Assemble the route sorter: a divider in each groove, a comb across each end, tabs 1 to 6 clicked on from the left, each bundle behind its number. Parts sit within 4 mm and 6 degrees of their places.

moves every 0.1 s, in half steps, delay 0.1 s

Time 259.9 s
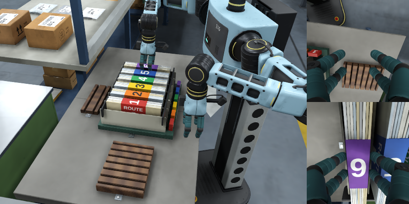C539 R493678539498600500482499402038t519474630i519528631m481527631r481474631e506620615 L529660416500600500495500400043t519530631i519470631m481471631r481530632e600612388

R502440508
R503422520
R504420546t500499500r500498500
R504430580t500498500
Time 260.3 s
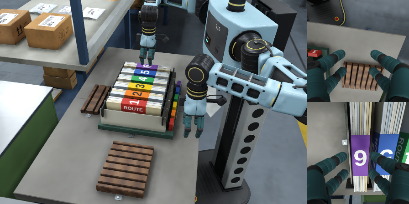C539 R493667542498600500482499402038t519474630i519528631m481528631r481474631e509616618 L529660416500600500495500400043t519530631i519470631m481471631r481530632e600612388

R504448608t500489500i500510500m500510500r500488500
R505470624r500489500
R507484633
R507494633t500496500m500505500
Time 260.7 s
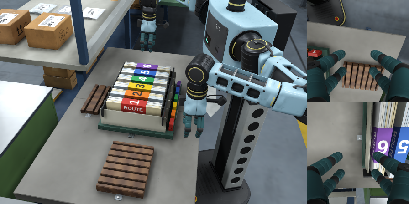C539 R493660561497600499482498402057t519464630i519536631m481536631r481464631e526615631 L529660417500600500495500400043t519530631i519470631m481471631r481530632e600612388

R505498628
R506500620
R505502594e585506523
R505502558e548506511
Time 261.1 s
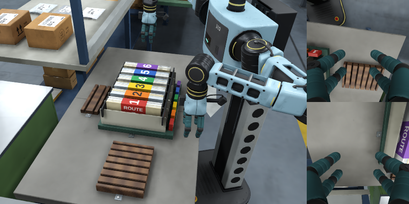C539 R494660581498600499482498402060t519462631i519538631m481538631r481462631e546615638 L530660417500600500495500400043t519530631i519470631m481471631r481530632e600612388

Re518506503
hold
R502500500502500500500
R502498500
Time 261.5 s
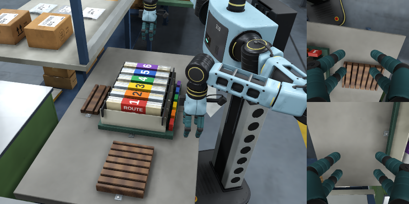C539 R494660585498600500482499402060t519462631i519538631m481538631r481462631e549616638 L529660417500600500495500400043t519530631i519470631m481471631r481530632e600613388

hold
hold
hold
hold
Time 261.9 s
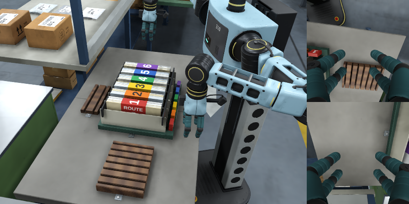C539 R494660585498600500482500402060t519462631i519538631m481538631r481462631e548616638 L529660417500600500495500400043t519530631i519470631m481471631r481530632e600613388

hold
hold
hold
hold
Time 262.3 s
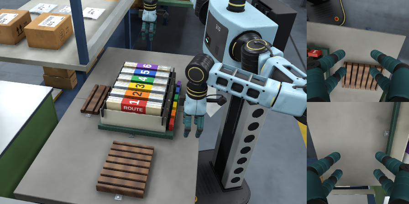C539 R494660585498600500482500402060t519462631i519538631m481538631r481462631e548616638 L529660417500600500495500400043t519530631i519470631m481471631r481530632e600613388

done
